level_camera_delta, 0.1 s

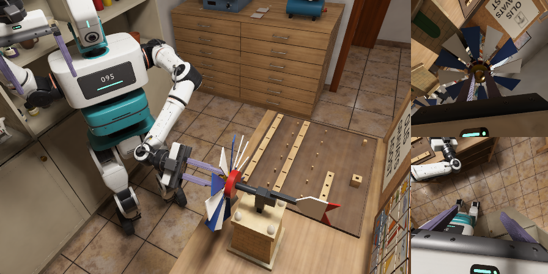R -461 372 646, 0 100 0, -86 0 -51, 128. L -8 620 473, 89 -4 -45, 33 -63 70, 30. Base. Camera 888, -5 69 72, 100 8 0

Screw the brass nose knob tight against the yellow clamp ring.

R500500500 L500500501500499499494
